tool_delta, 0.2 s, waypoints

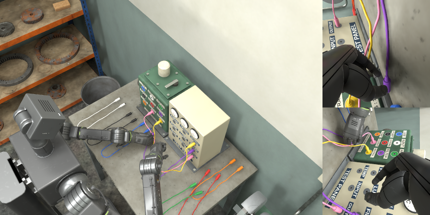R 2 1253 654, 61 74 28, -42 0 91, 9, tips 13 24 105, 13 54 105, 6 36 62, -9 33 56, -18 33 50. L -78 1447 849, 43 60 67, -85 0 53, 9, tips 12 -24 104, 13 -55 105, 5 -37 63, -8 -34 56, -18 -32 50. Base. Camera 1464, -1 81 59, 100 1 0

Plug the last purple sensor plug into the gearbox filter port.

R500500500500500500501t500500500i500500500m500500500l500500500 L508499508496500497499t500500501i500500500m500500500r500499499l500499500 B500500500
